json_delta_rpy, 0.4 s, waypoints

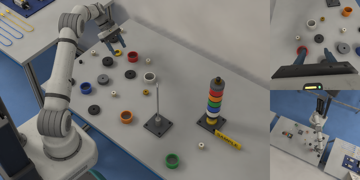R 612 275 868, 4 -62 -78, -100 -7 0, 64. Base. Camera -240 -897 2194, 41 51 -75, 74 -67 -6

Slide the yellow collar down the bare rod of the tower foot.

{"arm": {"position": {"x": 45.2, "y": 75.5, "z": -51.5}, "rotation": {"roll": -6.8, "pitch": -0.8, "yaw": 16.8}}, "base": {"forward": 0.2, "left": 0.0, "turn_left": 0.0}}
